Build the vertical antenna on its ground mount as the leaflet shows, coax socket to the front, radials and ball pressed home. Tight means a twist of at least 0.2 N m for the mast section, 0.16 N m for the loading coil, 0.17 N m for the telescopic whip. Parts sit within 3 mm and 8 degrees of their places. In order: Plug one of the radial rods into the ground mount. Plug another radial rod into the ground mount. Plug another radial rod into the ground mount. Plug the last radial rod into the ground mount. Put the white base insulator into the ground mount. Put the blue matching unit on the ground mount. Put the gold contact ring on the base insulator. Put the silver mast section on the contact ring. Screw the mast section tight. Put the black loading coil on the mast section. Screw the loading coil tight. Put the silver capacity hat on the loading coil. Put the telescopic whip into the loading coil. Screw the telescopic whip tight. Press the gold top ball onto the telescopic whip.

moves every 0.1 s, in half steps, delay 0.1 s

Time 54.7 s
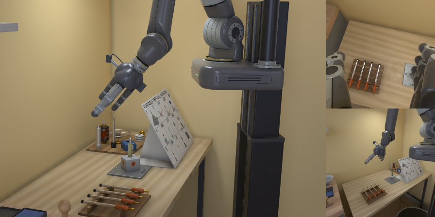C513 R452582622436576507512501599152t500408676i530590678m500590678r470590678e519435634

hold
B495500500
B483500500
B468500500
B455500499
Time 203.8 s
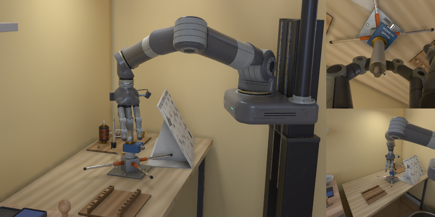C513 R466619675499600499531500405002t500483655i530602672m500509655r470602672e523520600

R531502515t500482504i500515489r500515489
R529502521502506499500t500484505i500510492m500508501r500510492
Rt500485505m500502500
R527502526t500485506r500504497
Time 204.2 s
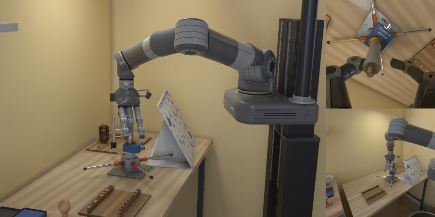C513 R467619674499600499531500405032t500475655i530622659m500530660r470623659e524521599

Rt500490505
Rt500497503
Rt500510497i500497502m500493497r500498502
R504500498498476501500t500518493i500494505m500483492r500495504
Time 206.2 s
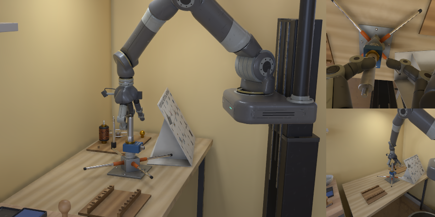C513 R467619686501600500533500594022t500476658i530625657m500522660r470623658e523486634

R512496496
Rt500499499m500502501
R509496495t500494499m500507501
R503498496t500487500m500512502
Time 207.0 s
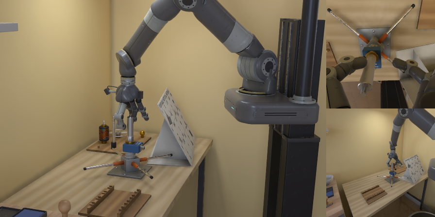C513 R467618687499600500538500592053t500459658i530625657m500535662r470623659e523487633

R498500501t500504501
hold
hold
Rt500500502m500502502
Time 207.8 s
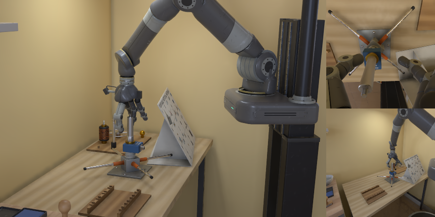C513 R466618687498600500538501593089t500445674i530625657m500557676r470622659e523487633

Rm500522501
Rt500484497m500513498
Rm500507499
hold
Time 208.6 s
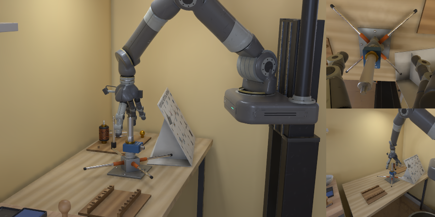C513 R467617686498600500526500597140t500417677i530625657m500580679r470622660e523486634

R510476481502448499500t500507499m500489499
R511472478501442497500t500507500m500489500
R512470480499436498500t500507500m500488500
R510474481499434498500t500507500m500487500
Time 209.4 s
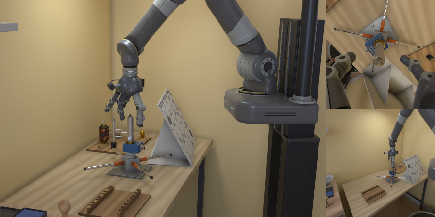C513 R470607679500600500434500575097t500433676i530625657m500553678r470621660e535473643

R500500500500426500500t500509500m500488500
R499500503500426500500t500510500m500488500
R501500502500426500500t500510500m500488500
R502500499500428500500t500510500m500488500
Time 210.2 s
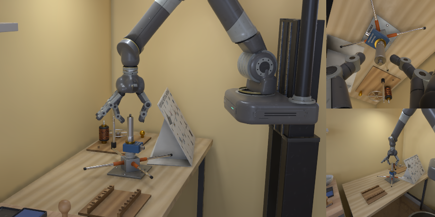C513 R471607679500600500405500467050t500457676i530625657m500530678r470621660e538469656

R500500500500450500500t500512500
R500500500500458500500t500505499i500498502m500490498r500502498
R500500500500470500500t500502500i500500499m500499500r500503497
R500500500500486500500t500505499i500499501m500494499
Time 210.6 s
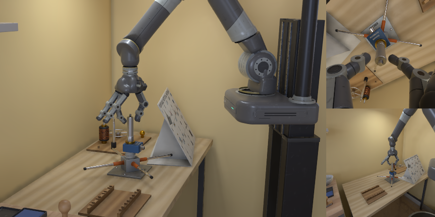C513 R471607679500600500421500438035t500466676i530624657m500524677r470621661e538469659

Rt500503500i500500499m500505501r500505496
Ri500504496
Ri500504496
Rt500506500i500504497m500492500r500501499
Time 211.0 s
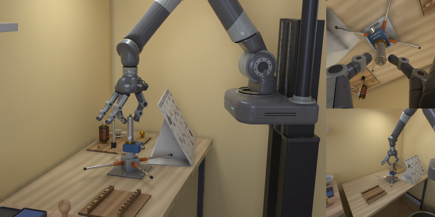C513 R471607679500600500422500437036t500468676i530621660m500528678r470624658e538468660

R499500498t500511500m500488500
Rt500511500m500488500
R499500498t500511500m500495500
R502500499500498500500t500504498i500499501m500491496r500498502
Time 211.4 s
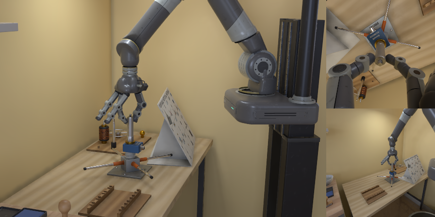C513 R470607678500600500422500438021t500476676i530624657m500520679r470625657e538469659

Rt500513494i500495505m500475488r500495504
R499500498500508500500t500523488i500493506m500460477r500493506
R500500500500528500500t500525488i500492507m500460477r500493506
R500498500500542500500t500526488i500491507m500459478r500492506e499502480
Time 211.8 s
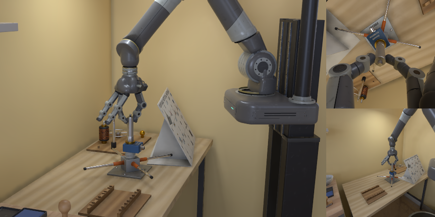C513 R470607678500600500417500445018t500477675i530617664m500518677r470619662e538469659

R500498500500546500500i500493505r500492506
R500498500500546500500i500494504r500492506
R500498500500546500500i500495503r500492505
R501498497500546500500i500495503r500493505
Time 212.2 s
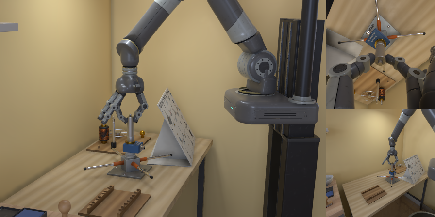C513 R470607679500600500404500471017t500477675i530610669m500518677r470611668e537469656

R500498496500548500500i500494503r500497502
R500498496500540500500i500494503r500497502
R501498497i500494503r500501499
R500498496500506500500i500494503
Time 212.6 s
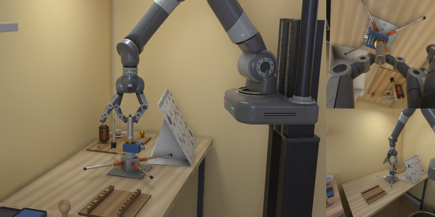C513 R470607679500600500400500501017t500477675i530603673m500518677r470604673e537470653

hold
Ri500495502
R499498494500506500500t500527487i500496502m500458476
R501498493500520500500
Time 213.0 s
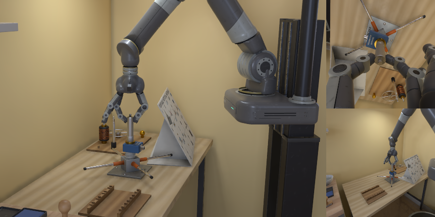C513 R470607679500600500400500503017t500477675i530596676m500518677r470603673e537470653

R501498493500530500500
R500498491500532500500
R499498489500532500500
R498498488499534498500
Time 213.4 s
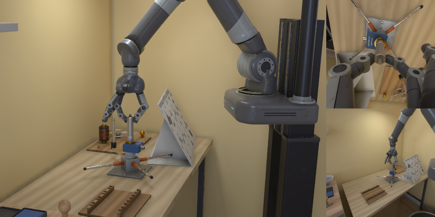C513 R471607680499600500403499523016t500478675i530595677m500517677r470603673e537470651

R497498486499528498500
hold
hold
R495498487498504501500t500522490m500466482r500504497
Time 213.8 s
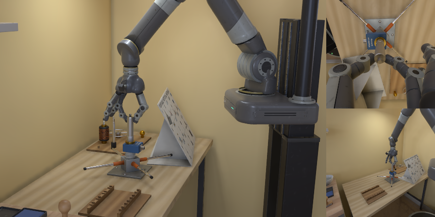C513 R471607680500600501407500537015t500478675i530595677m500516677r470603673e536471650

Rt500509497m500486495r500502499
R495498487t500499500m500501500r500501500
Rt500498500m500502500
Rt500497500m500503500
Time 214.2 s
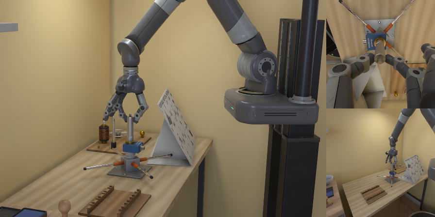C513 R471607679499600500408500538021t500475675i530595677m500520678r470603674e537470649

Rt500497499m500502499r500499500
R501500502t500493500i500513493m500509500r500510494
R502500504t500493500i500517491m500510500r500514490
Rt500496501i500517490m500507501r500518487
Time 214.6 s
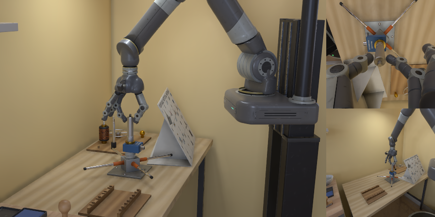C513 R470607678500600500408500538030t500471675i530600674m500524678r470607671e537471649

Ri500515489
R500488500i500511491r500509493
R500468500t500501500i500511491r500505496
R500452500r500503497
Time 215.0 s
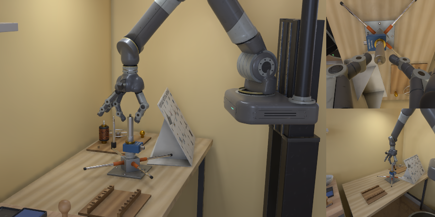C513 R470605679500600500408500538038t500468676i530618662m500529678r470622659e537470649

R498448505500498500500i500505496
R490462523502488499500t500492500m500508500r500501499e507494505
R480484547501478497500t500489500m500511500r500504496e481508515
R469506573499468498500e460520532
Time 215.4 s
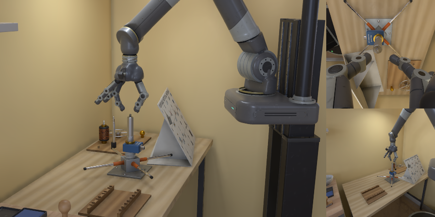C513 R469596682499600500405499532043t500466676i530625657m500532678r470621660e542467651

R460520596500458500500r500504496
R457526607500452500500r500504496
R455528608500450500500
R456528609500448500500
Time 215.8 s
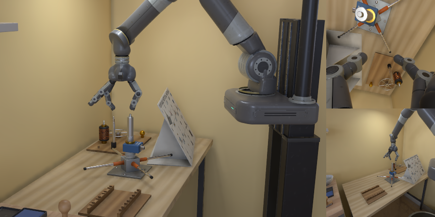C513 R460600703501600500400501499059t500458676i530625657m500540678r470622660e531473660

R456528609499448503500
R454530610499450503500
R456530609501450502500
R455528607501450502500
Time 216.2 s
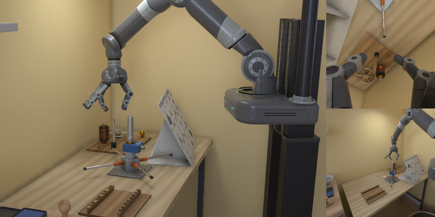C513 R448607730501600499410501456059t500458676i530625657m500540678r470622660e518489682

R455528608501450502500
R457528607501452502500e472582576
R457528602499454503500e478588573
R461528589499458503500
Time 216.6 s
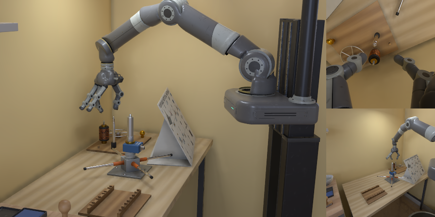C513 R439613751501600499430501429059t500458676i530625657m500540678r470622660e512502696

R471534570502468504500
R480540544502480504500
R490540519501490502500
R495532507
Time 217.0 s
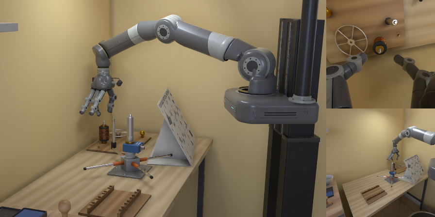C513 R434622765501600499447499415059t500458676i530625657m500540678r470622660e509523709

R498516501
hold
hold
hold
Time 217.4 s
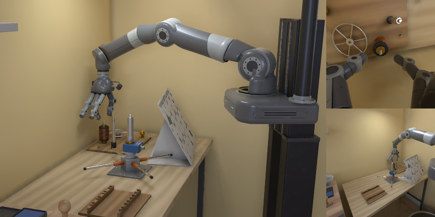C513 R433624765500600499447500415059t500458676i530625657m500540678r470622660e508524710

R498516501
R498534501
R499548498501498502500
R499550498
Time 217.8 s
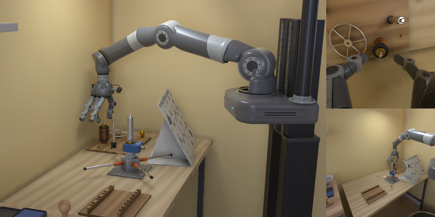C513 R433629765500600499447500415059t500458676i530625657m500540678r470622660e508527710

R501542497
R500534500t500504500m500495500r500503497
R498528501t500512500m500487500
R500526500
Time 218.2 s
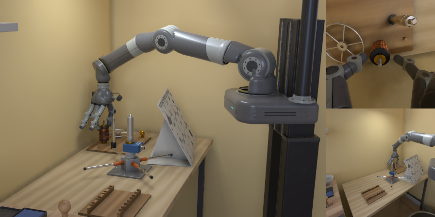C513 R433638765500600500448500415056t500459676i530625657m500538678r470622660e507531711

R500514500t500504500m500498499
Rt500506498i500497503m500488496r500502498
Rt500517494i500493506m500471489r500499501
Rt500528489m500456480r500495504
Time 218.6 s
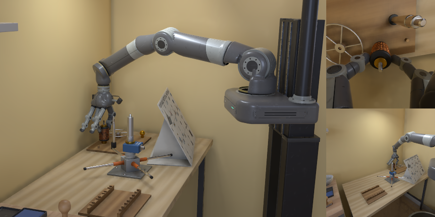C513 R433641765500600500448500415043t500465676i530624658m500531678r470620661e507534711

Rt500529489i500492506r500493505
Rt500530489i500492506m500456480r500492506
Ri500492506r500492506
Ri500492505r500492505
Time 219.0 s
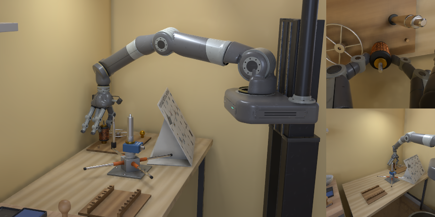C513 R433641765500600500448500415040t500467675i530614665m500530677r470613667e507534711

R500496500i500492505
R500478500i500492505r500497502
R500456500i500492505r500495503
R503438494500496500500i500492505
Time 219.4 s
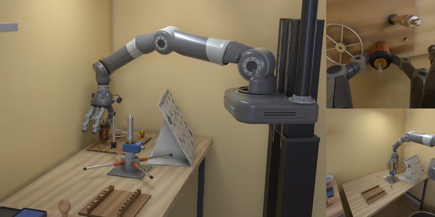C513 R433638765499600500448500415040t500467675i530605671m500530677r470606671e507532711

R506428486499492498500i500494503r500497501
R508410477499484498500r500499501
R513396468500478500500r500498501
R517386464500474500500i500498501
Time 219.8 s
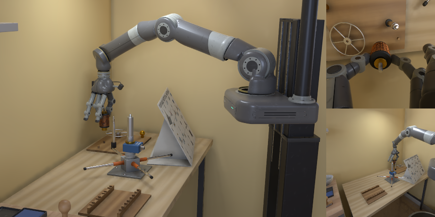C513 R434621761499600500456500410040t500467675i530598675m500530677r470603673e509519708

R518382461499474498500i500497501r500501499
R515382460498474496500r500500499
R515384460499472498500r500499500e530434466
R516384462499472498500e532438467
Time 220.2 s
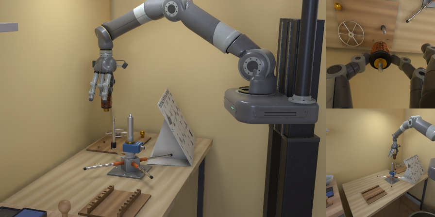C513 R438595753499600500476500403040t500467675i530595676m500530677r470601674e516499702

R518384461499474498500r500495502e532444472
R520388456499472498500
R524392447498470496500
R528402433498470496500
